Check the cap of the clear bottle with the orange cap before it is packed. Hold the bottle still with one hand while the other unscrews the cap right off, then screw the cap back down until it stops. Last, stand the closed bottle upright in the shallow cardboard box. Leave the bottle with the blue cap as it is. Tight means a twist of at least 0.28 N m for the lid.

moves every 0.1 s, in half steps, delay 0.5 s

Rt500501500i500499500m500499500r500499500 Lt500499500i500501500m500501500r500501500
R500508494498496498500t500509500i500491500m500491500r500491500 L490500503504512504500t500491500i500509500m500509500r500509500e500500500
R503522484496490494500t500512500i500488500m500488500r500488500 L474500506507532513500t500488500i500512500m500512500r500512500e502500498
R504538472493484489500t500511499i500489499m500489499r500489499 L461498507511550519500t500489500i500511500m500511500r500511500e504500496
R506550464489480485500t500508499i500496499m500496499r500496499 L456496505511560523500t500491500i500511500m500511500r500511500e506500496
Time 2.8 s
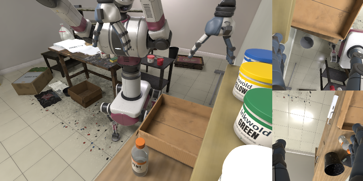C535 R472540393500600500596500471126t500425645i523574647m500574647r477574647e403493431 L574550386500600500404500529126t500576645i523426647m500426647r477426647e505479422

R507558458485476483500t500506500i500496500m500496500r500496500 L454496497506566524500t500493500i500511500m500511500r500511500e506500494
R507562452483474481500t500500501 L455494487502572524500t500494500i500511500m500511500r500511500e506500494
R507564450481472481500t500511502i500490501m500490501r500490501 L457496477498578524500t500494500i500511500m500511500r500511500e509500493
R507564448479470481500t500502499i500498500m500498500r500498500 L460498465492584524500t500493499i500511500m500511500r500511500e509500493
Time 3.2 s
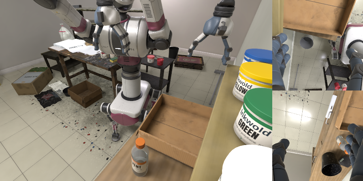C535 R473543391503600498597497476112t500434646i523563647m500563647r477563647e402495430 L571550387495600504410493543112t500566645i523436647m500436647r477436647e505479422

R508562446477470482500t500507500i500496500m500496500r500496500 L461500457487586521500t500492499i500511500m500511500r500511500e509500493
R507562448475470482500t500516500i500492501m500492501r500492501 L459500453483588521500t500491500i500511500m500511500r500511500e509500493
R508562446473470482500t500497499i500502500m500502500r500502500 L457502447481592521500t500491500i500505500m500505500r500505500e509500493
R506562444471470482500 L456506439479594519500t500490500i500504500m500504500r500504500e511500493
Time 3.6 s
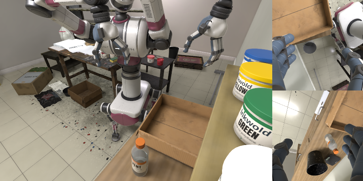C535 R474556382517598489598483495102t500439646i523559647m500559647r477559647e395503425 L561549386483597514445478581092t500559646i523449647m500449647r477449647e506479421

R504560442467470482500i500506499m500506499r500506499 L454510435477596516500t500490500e511500493
R502558442465470482500t500495499 L452508433475596514500t500501500i500501500m500501500r500501500e511500493
R500556444463470483500 L449508430473598512500t500492499i500506499m500506499r500506499e511500493
R498554444461472485500 L447512426473598508500t500496500i500501500m500501500r500501500e513502491
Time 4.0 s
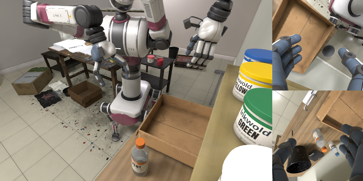C535 R477569370533592479593471521084t500450646i523551647m500551647r477551647e388515421 L552549377478596518508484598071t500550645i523461647m500461647r477461647e507479420

R496552444461474485500 L445514426474596506500e513504487
R494550443459474487500 L441514426476594504500t500495499i500501500m500501500r500501500e509508483
R494548445457476487500 L439512428478592501500t500498500i500499500m500499500r500499500e505510480
R496548446457478487500 L437514428478588499500t500499500e500514476
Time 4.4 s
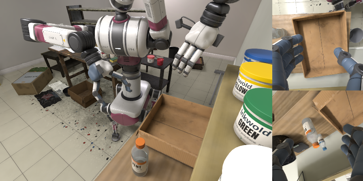C535 R478581358550580468582468548098t500441645i523557647m500557647r477557647e382530418 L542551363480596517572503569062t500543645i523463647m500463647r477463647e509480417

R502552446459482489500 L436514432480584497500e494520472
R512558447464486492500 L438514436482580495500e490524471
R521556451472490494500 L436512440486576495500
R525548462482494497500 L435508448490570495500
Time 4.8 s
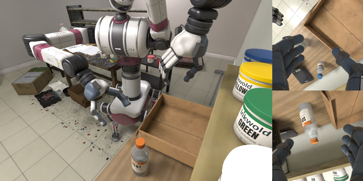C535 R478592346565564459567479572098t500441645i523557647m500557647r477557647e377547418 L530554347487598512599513503054t500538645i523465647m500465647r477465647e512481414

R526536476492498497500 L439506456492562495500
R523526484 L442508462492554495500
R515516491 L460508473494536498500
L483504489498516500500
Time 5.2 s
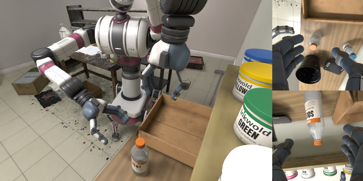C535 R479603334575546452555496583098t500441645i523557647m500557647r477557647e379566419 L516557332495600505582506444055t500537645i523465647m500465647r477465647e511485408

hold
R500500500 L500500500
Rt500502500i500499500m500499500r500499500
R508504495t500508500i500495500m500495500r500495500
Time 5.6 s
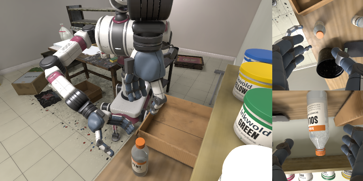C535 R484610329576542451554500584098t500441645i523557647m500557647r477557647e387576417 L503558323500600501550500414055t500538645i523465647m500465647r477465647e509491402

R519506491t500507500
R533514484t500504500i500495500m500495500r500495500
R548522475i500495500m500495500r500495500
R552524469i500495500m500495500r500495500
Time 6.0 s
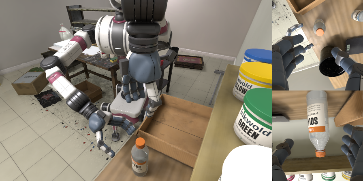C535 R484611329576543451554500584098t500441645i523557647m500557647r477557647e388576417 L502558322500600500547500412055t500538645i523465647m500465647r477465647e509492401

R550524469t500501500i500495500m500495500r500495500
R540520475t500503500i500495500m500495500r500495500
R529516482t500504500i500495500m500495500r500495500
R517510489t500504500i500495500m500495500r500495500
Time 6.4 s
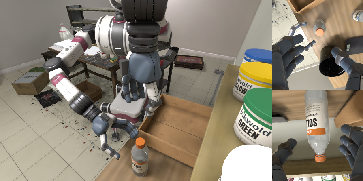C535 R489613326576542451554499584087t500447645i523552647m500552647r477552647e392577415 L502558322500600500547500412055t500538645i523465647m500465647r477465647e509492401

Rt500504500i500495500m500495500r500495500
Rt500504500i500495500m500495500r500495500
R500500500498500500500t500504500i500495500m500495500r500495500
Rt500504500i500495500m500495500r500495500
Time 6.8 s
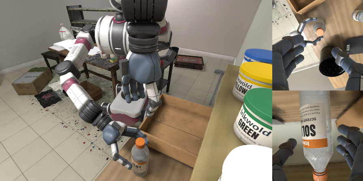C535 R499618321577543452554499584080t500448645i523546647m500546647r477546647e407581413 L503558322500600500547500412055t500538645i523465647m500465647r477465647e509492401

Rt500504500i500495500m500495500r500495500
Rt500505500i500495500m500495500r500495500
Rt500505500i500495500m500499500r500495500
Rt500505500i500495500m500501500r500495500
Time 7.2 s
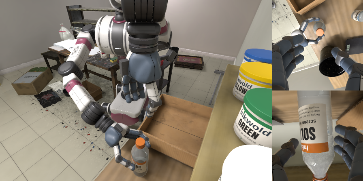C535 R501618320576542451554500584070t500452645i523541647m500541647r477541647e411582412 L503558322500600500547500412055t500538645i523465647m500465647r477465647e509492401

Rt500505500i500500499r500495500
Rt500505500i500497500m500497500r500498500
Rt500515498i500492499m500491499r500493499
Rt500524495i500486498m500486498r500487497
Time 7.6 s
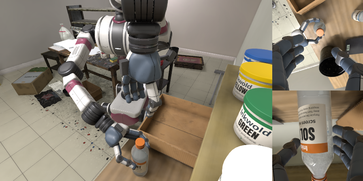C535 R501618320576542451554500584061t500457645i523536647m500536647r477535647e411582412 L503558322500600500547500412055t500538645i523465647m500465647r477465647e509492401

Rt500526493i500485497m500486497r500485496
Rt500527493i500483496m500485497r500484496
R500494500 L500498500
R500484500i500484497e496494500
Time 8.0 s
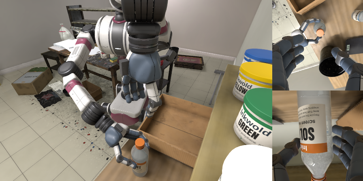C535 R501618320576542451554500584059t500459645i523535647m500536647r477533647e411582413 L503558322500600500547500412055t500538645i523465647m500465647r477465647e509492401

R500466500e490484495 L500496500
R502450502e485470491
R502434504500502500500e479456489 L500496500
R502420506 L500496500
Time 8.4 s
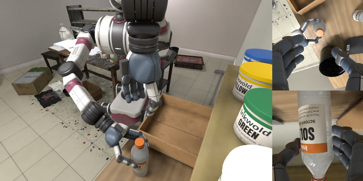C535 R501618320576542451554500584055t500462645i523533646m500534646r477532646e411582413 L503558322500600500547500412055t500538645i523465647m500465647r477465647e509492401

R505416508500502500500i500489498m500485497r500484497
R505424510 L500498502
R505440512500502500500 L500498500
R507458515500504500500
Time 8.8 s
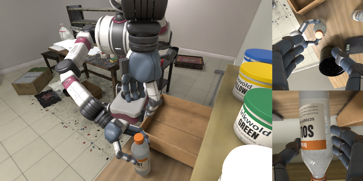C535 R501611320576542451554500584054t500462645i523530646m500534646r477532646e409579411 L503558322500600500547500412055t500538645i523465647m500465647r477465647e509492401

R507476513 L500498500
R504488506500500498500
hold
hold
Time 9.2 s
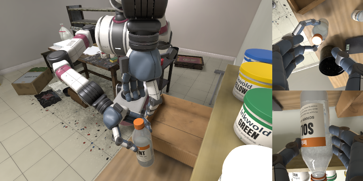C535 R502594321575543450556500583054t500462645i523529646m500534646r477532646e404566409 L503557322500600500547500412055t500538645i523465647m500465647r477465647e509492401

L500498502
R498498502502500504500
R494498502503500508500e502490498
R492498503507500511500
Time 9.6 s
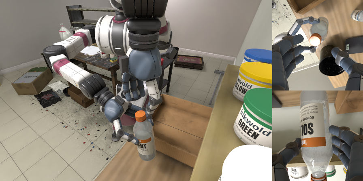C535 R503590323575542449557500582054t500462645i523529646m500534646r477532647e402559409 L503557322500600500547500412055t500538645i523465647m500465647r477465647e509492401

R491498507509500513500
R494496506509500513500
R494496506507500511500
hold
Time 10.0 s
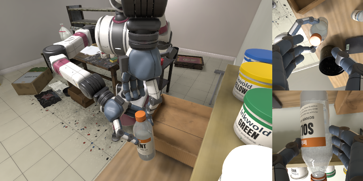C535 R502590324574544449557500582054t500462645i523529646m500534646r477532647e402559409 L502557322500600500547500412055t500538645i523465647m500465647r477465647e509492401

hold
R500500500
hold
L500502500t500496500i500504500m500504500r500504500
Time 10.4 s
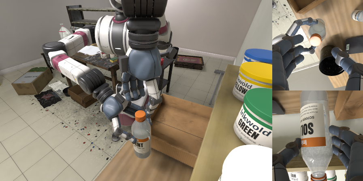C535 R501590325570554452557500582054t500462645i523529646m500534646r477532647e403554408 L503556322500600500547500412055t500538645i523465647m500465647r477465647e509492401

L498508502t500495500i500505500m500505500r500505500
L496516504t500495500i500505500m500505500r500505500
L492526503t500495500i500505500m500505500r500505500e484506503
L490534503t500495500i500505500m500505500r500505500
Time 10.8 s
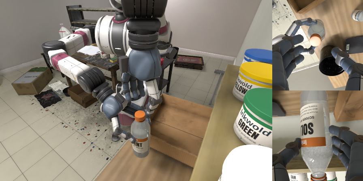C535 R500590325569555453557500582054t500462645i523529646m500534646r477532647e403553408 L503557322500600500547500412055t500538645i523465647m500465647r477465647e509492401

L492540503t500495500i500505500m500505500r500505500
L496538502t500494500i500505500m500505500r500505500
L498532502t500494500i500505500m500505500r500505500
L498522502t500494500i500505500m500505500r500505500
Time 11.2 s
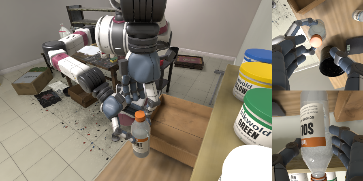C535 R500590325569555453557500582054t500462645i523529646m500534646r477532647e403553408 L502559322500600500547500412047t500533645i523469647m500469647r477469647e509492401

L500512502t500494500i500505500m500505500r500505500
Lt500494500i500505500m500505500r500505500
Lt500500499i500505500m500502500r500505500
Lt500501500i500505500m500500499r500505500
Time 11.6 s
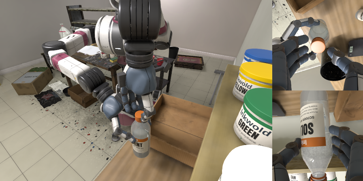C535 R500590325569555453557500582054t500462645i523529646m500534646r477532647e403553408 L500567323500600500547500412035t500528645i523475647m500475647r477475647e506494401

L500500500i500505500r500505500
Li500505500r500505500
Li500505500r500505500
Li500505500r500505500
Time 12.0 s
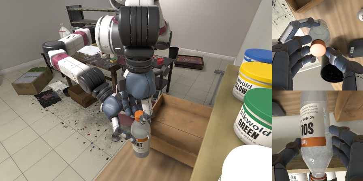C535 R500590325569555453557500582054t500462645i523529646m500534647r477532647e403553408 L500569323500600500547500412027t500523645i523480647m500479647r477480647e506494401

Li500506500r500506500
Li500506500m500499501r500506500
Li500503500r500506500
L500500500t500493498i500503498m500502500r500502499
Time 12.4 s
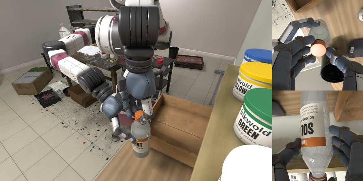C535 R500590325569555453557500582054t500462645i523529646m500534647r477532647e403553408 L500569323500600500547500412029t500525645i523486647m500478646r477486647e506494400

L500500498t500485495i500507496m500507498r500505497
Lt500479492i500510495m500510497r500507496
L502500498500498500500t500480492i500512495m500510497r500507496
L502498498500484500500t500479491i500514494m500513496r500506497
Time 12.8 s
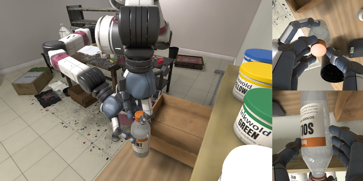C535 R500590325569555453557500582054t500462645i523529646m500534647r477532647e403553408 L500569323500600500547500412029t500525645i523491648m500478647r477492647e506494400

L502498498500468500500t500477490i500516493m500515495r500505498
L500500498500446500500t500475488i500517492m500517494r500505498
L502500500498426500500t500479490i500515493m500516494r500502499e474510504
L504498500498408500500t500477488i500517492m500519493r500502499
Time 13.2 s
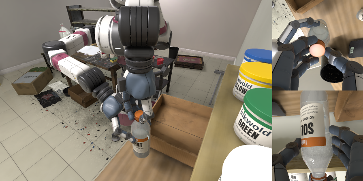C535 R500590325569555453557500582054t500462645i523529646m500534647r477532647e403553408 L500569323500600500548500412024t500520644i523491647m500478647r477499644e506495400

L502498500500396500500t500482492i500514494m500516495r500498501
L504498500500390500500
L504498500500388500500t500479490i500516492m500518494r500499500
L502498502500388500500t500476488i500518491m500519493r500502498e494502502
